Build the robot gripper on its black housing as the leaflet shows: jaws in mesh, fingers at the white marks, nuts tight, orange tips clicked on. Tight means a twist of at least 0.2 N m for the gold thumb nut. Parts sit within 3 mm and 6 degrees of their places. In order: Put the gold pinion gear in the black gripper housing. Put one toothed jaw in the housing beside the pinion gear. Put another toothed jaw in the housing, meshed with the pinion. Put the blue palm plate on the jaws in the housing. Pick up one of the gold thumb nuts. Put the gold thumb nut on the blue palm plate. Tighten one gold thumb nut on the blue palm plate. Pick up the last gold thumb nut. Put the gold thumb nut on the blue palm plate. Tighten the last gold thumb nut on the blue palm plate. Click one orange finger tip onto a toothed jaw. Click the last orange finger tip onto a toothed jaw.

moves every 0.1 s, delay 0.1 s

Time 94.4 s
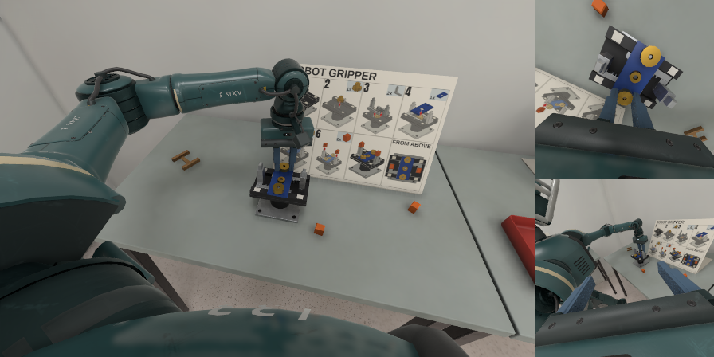C545 R596531243427519566568505573110e608581171 L510598358501600500400501505024e437546340 E533545

L500501501500558500500
L500501501500554500500
L500501501500541500500e501495501
L500501501500526500500
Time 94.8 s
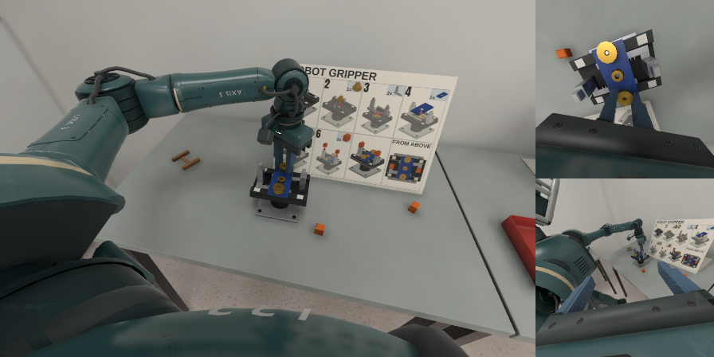C545 R596531243427519566568505573110e608581171 L510598358501600499434501575024e437546340 E533545

L500501501500513500500
hold
hold
L500500500500496500510
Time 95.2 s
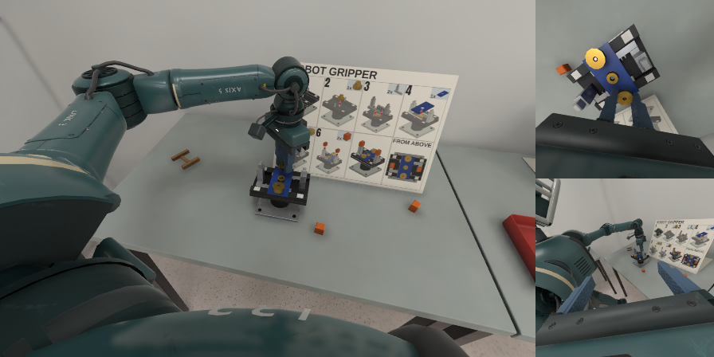C545 R596530243427519566568505573110e608580171 L510597358501600499448502585024e437544340 E533545

L500500500500488500507
L500500500500470500500
L500500500500453500500
L500500500500445500500
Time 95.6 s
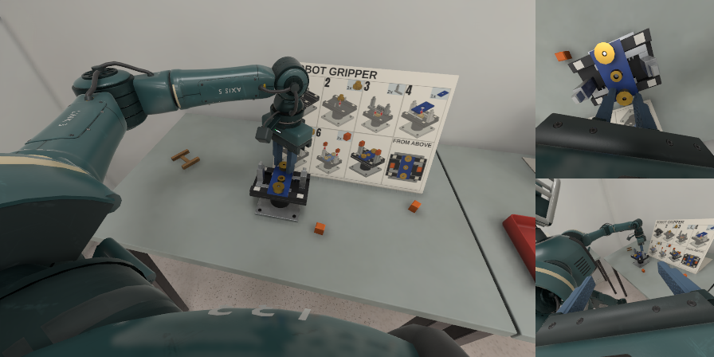C545 R596530243427519566568505573110e608580171 L510597358501600499425501566031e437544340 E533545

L500500500500443500500
L500499500500443500500
L501499500500443500500
L501500500500443500500
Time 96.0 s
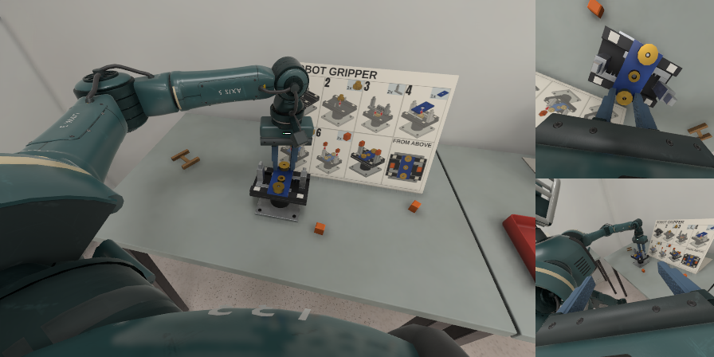C545 R596530243427519566568505573110e608580171 L510597358501600500401501489031e437545340 E533545

L500501500500444500500e500499500
L500500500500443500500
L500500500501443500500
L500500500500443500500
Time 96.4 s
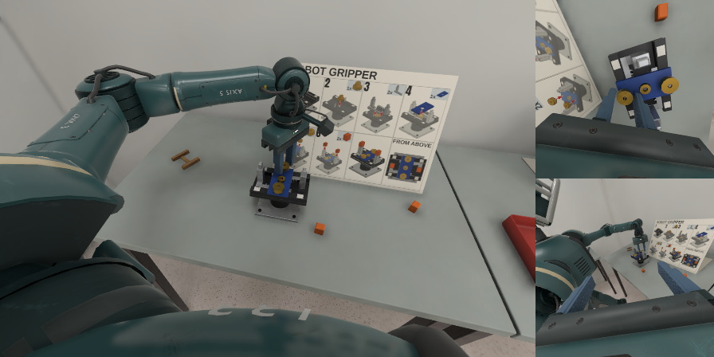C545 R596530243427519566568505573110e608580171 L510597358501600500433500426031e438546340 E533545

L500500499500443500500
L500500500500443500500
L500500500500443500500
L500500500500443500500e500499500
